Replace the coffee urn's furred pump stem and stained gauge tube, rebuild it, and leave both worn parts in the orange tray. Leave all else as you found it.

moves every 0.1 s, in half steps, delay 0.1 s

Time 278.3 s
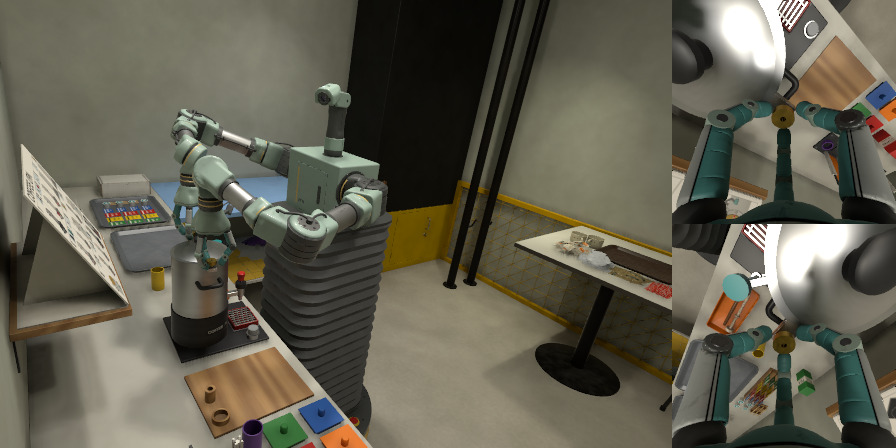C521 R407626541500600498426499432029t500478646i520511646m481511646e386558609 L435626498501600504597498523027t500521647i519489647m481489646e495590470

R502496502500504500500t500504500i496498500m503498500 Lt500495500i500499500m504502500
R502496500500508500500t500503501 L502498502500508500500t500501500
R502498500500516500500t500498501i501501501m498502502 L502498502500518500500m504502501
R502498500500544500500t500504498i493496497m506497497 L502498500500544500500t500496498i494504498m503502498
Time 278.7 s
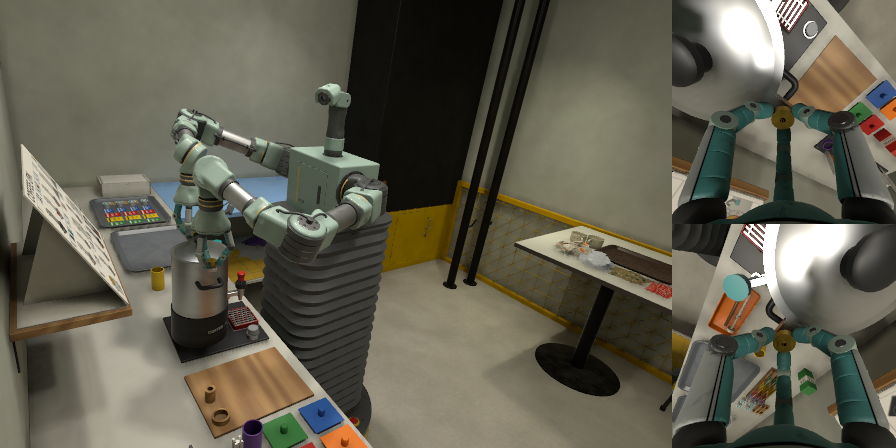C521 R407626541500600498424499435025t500479647i517510647m483510646e386558609 L435626499501600504598498519025t500520647i519488647m484490647e495589470

R502500502500574500500t500511494i486492492m513492492 L502498502500574500500t500489495i487508494m510506494
R502498502500608500500t500515493i482490489m518489489 L502496502500606502500
R502496502500630500500 L502496502500630502500t500489495i487509493m511506494
R502496502500644500500m515490491 L502496502500644502500i487510493m512507494e496466502
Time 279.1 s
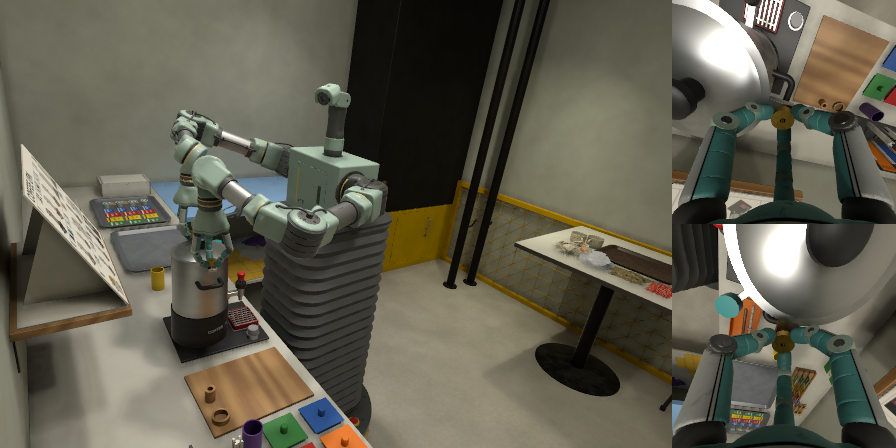C521 R407626541499600498402499480020t500481645i516507645m485509645e386559608 L435626499503600503595498470021t500518646i517488646m485491646e496585470

R502496502500650502500i483493491 L502496502500650500500t500489495i486511492m512507493
R502496502500652502500 L502496502500650500500t500488495i485513491m514508492
R502496502500652502500e495526492 L504496502500652500500t500486494i483514490m516509491
R502496502500652500500 L504496502500652500500t500485493i481515488m518510489
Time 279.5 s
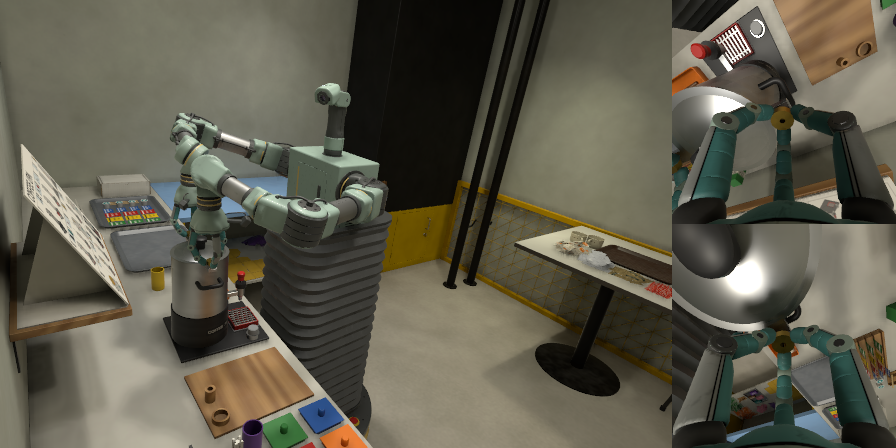C521 R407626541498600500420498559020t500481645i516507645m485509645e385561607 L435626499504600500542498409020t500517646i516488646m485491646e496579470

R502496502500652500500 L506496502500652500500
R502496502500652500500 L506496500500652500500i482515489
R502496500500652502500i483494491 L506496500500652500500i483515489
R502496500500652502500 L506496500500652500500
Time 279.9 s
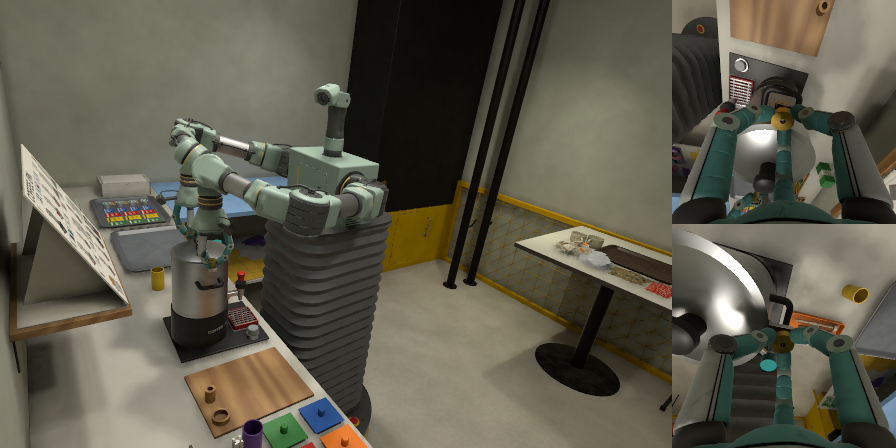C521 R407626541498600501491499600020t500481645i515508645m484509645e384566606 L435626499502600497459498409020t500517646i515488646m484491646e497573470

R502496500500652502500 L506496498500652500500
R502496500500652500500 L506496498500652500500
R502496500500652500500 L506496498500652502500i484516489m520509489
R502496500500652500500 L506496496500652502500
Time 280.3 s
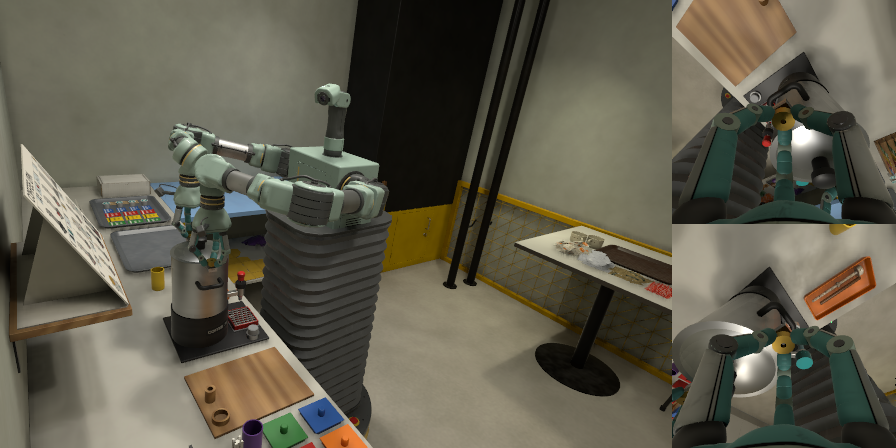C521 R407626541500600502569499573020t500482645i515509645m484510645e384570606 L435626499500600497404499470020t500517646i515488646m484492646e499568470

R502496500500654500500e496542494 L504496496500652500500
R502496500500654500500t500511494m516489490 L504496496500650500500
R502498500500652500500 L504496496500650500500
R502498500502652500500 L502496496500652502500i485515489m519507489
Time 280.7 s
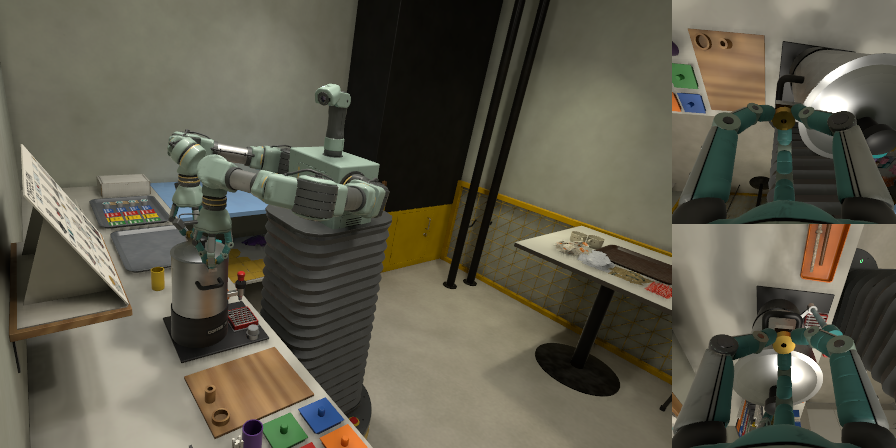C521 R407626541502600502600498496020t500482645i515509645m484510645e383577605 L435626499497600499414498551020t500518646i515489646m484492646e501564470

R502496500502652500500 L502496496500652502500
R502496500500652500500 L502496496500652502500
R502496500500652500500 L500496496500652500500t499483491m518507490
R500496500500652500500 L500496496498652500500
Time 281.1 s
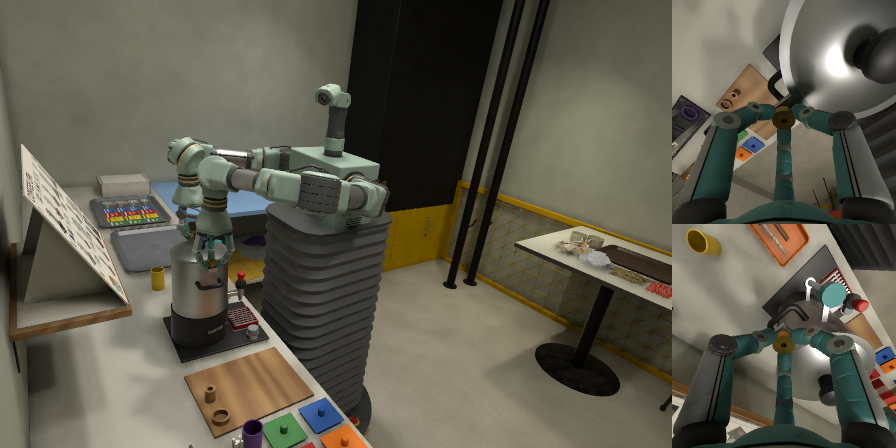C521 R408626541503600500564498423020t500482645i515508645m484510645e382583605 L436626499497600502482498598020t500518647i516490646m486492645e502562470

R500496500500650500500i482494491 L500496496498650500500
R500496502500638500500e503544492 L500496498500638502500
R500496502500618502500 L500496498500618502500t499483492i482513489m516508491
R500496502500580500500 L500496500500580502500
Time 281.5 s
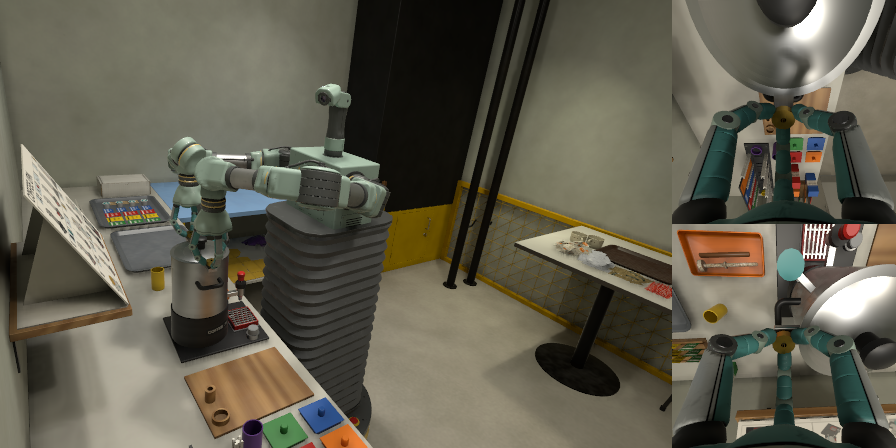C521 R408626541502600498491498400020t500482645i515509645m485510645e383590604 L436626499499600504556498583020t500518646i517490646m487491645e502559471

R500496502500544500500 L500496500498544500500
hold
Lt499483491i480513488m514509491
hold
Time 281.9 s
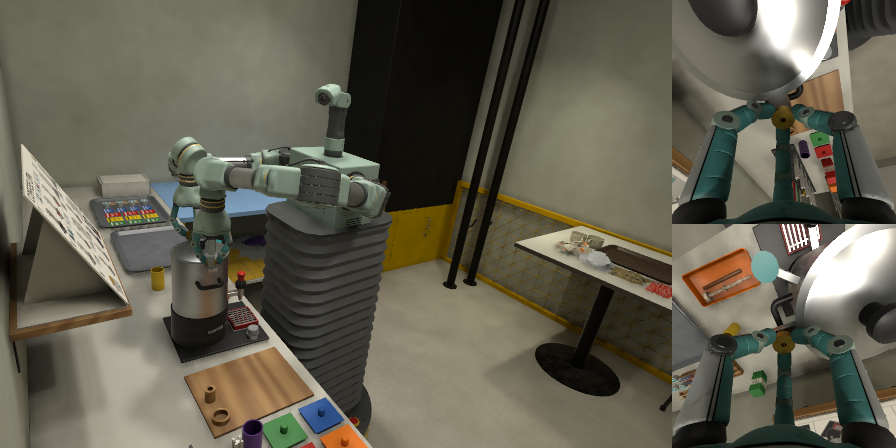C521 R408626541502600498471499404020t500482645i515509645m485509645e383591604 L436626499499600503571498570020t500518646i517490646m487491645e501559472

hold
R500496502500496502500t500506497i490497495m508494496 L500496500500496500500t500491496i490507495m507505496
R500496502500490502500t500501500i499500500m501500500 L500496500500490500500t500500501i500501500m501500500
R500496502500462502500t500499500i501501500m499501500 L500496500500462500500t500502500i501499500m499499500
R500498502500428500500t500498500i502501500m498501500 L500496502500430500500t500502500i502498500m498498500
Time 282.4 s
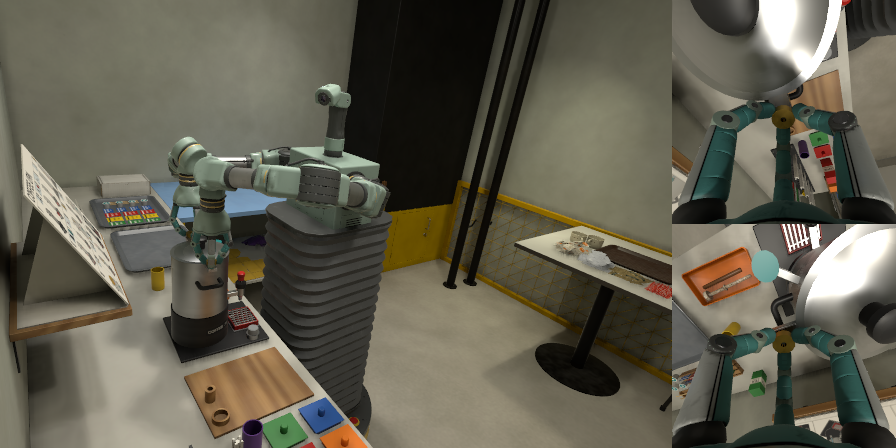C521 R407626541502600498476498403023t500480646i517509646m483510645e383591604 L436626498499600504567498574023t500520647i519490647m486490646e501559471

R500498502500392500500t500498500m498501500 L500498502500394500500t500503499i502498500m497498500e501522492
R502498502500370500500 L500498504500370500500t500504499i503498500m495498500
R502498502500356500500 L502498502498356500500t500504499m495498501
R502496502500352500500 L502498502498352500500t500503500m495499501
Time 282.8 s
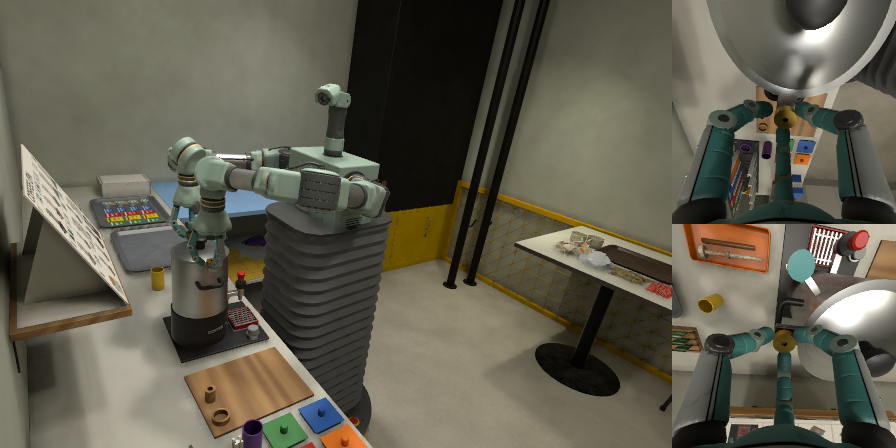C521 R407626541502600500540499408027t500478646i518511646m482511645e382585605 L435626498497600502509498600031t500524646i521488646m482488646e502562470

R502498502500350500500 L504498502498350500500t500501500
R502496502500350500500i502501500 L502498504500348500500
R502498502500348500500t500499500m499500500 L502498504500348500500
R502496502500348500500 L502498504500348500500
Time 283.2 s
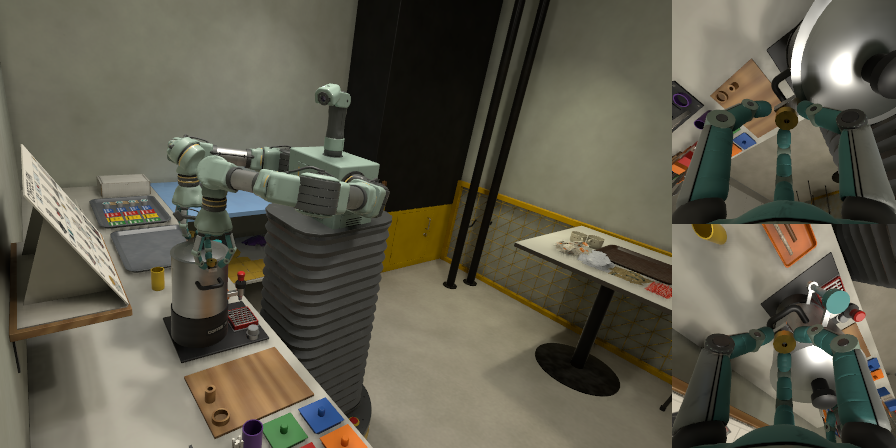C521 R407626541502600502595499468028t500478646i520511646m482511645e383578605 L435626498497600499432498573034t500526646i522488646m479488646e501564470

R502498502500348500500t500498501m498501501 L502498502500348500500
R502498502500348500500t500498501i501501501m498501501e506470496 L500496502498348500500
R502498502500348500500t500498501i502501501m498501501 L502498502498348500500
R504496502500348500500 L502496504500348500500
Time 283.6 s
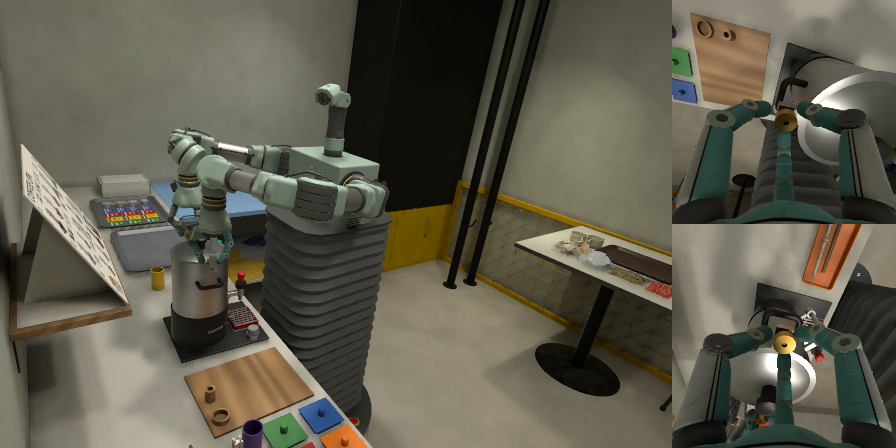C521 R407626541500600503586499550032t500476646i521512646m480512646e383572605 L435626498499600497400499498034t500526646i522488646m479488646e500567470

R502496502500350500500t500499500m499501500 L502498502500348500500
R502496502500350500500m499501500 L500498502500350500500e484534501
R502498502500350500500 L500498502500350500500
R502498502500348500500 L500498502498350500500
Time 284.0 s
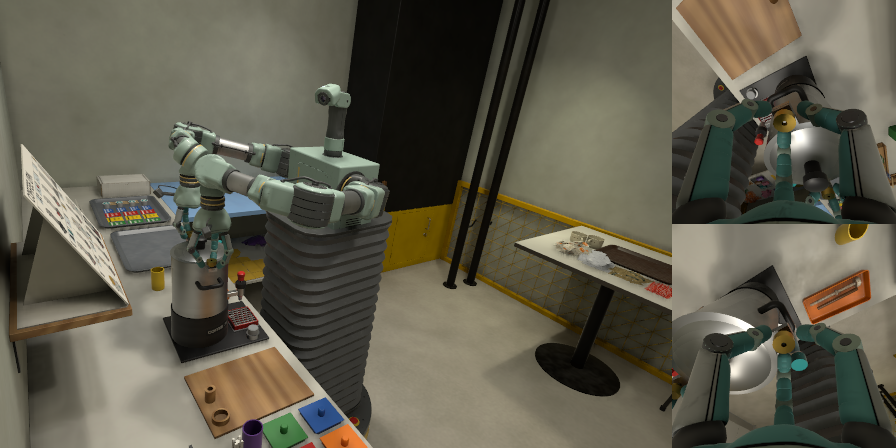C521 R407626541498600502520498598034t500475646i522512647m479513646e384567606 L435626498501600497435499424034t500526646i522488646m479488646e498571470

R502498502500348500500 L502498502498348500500
R502496502500348500500 L502498502500348500500
R502498502500348500500 L502496502500348500500
R502496502500348500500 L502498502500348500500
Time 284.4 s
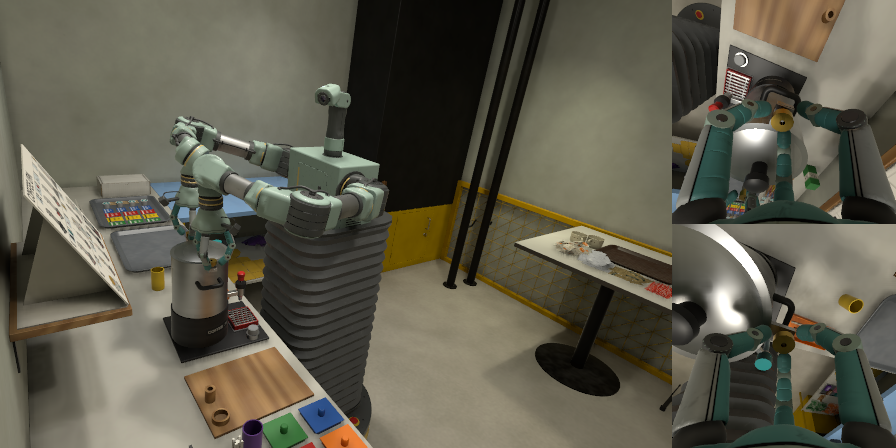C521 R407626541497600500440498580034t500475646i522512647m478513646e385562607 L435626499503600499513498401034t500526646i522488646m479488646e497576470

R502498502500348498500 L502498502500348500500
R500496502500352500500 L502498500500350500500
R500498502500364500500 L502498500500362500500
R500498502500382500500 L502496500500382500500e494542500
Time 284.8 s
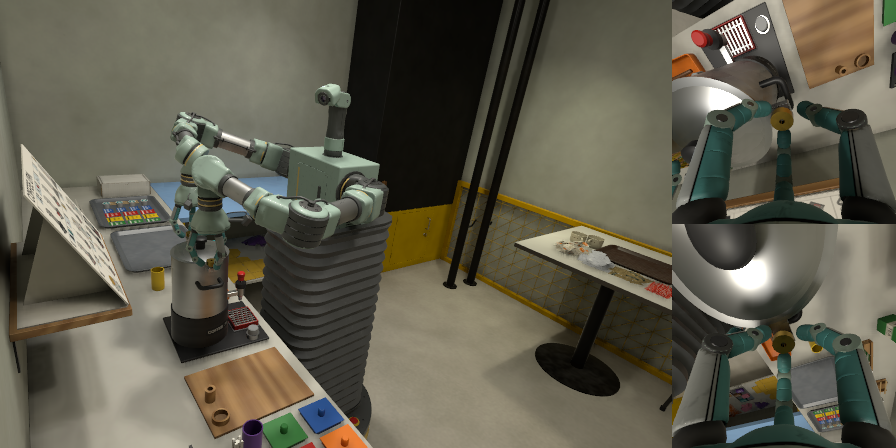C521 R407626541498600498401498510034t500475646i522512647m478513646e386559608 L435626498503600502582498443034t500526646i522488646m479488646e496582469

R502498502500420500500 L502498502500420500500
R502498502500456500500
hold
hold
